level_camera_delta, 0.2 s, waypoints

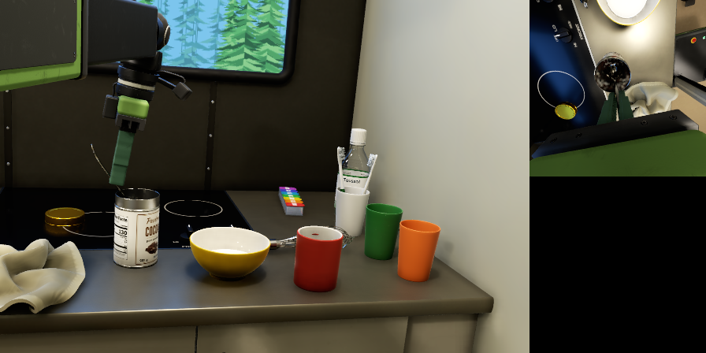R -238 259 1025, -16 99 -4, 25 0 -97, 8. Camera 416, 2 23 97, 100 -8 0

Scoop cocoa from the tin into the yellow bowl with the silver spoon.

R507489502495500520492
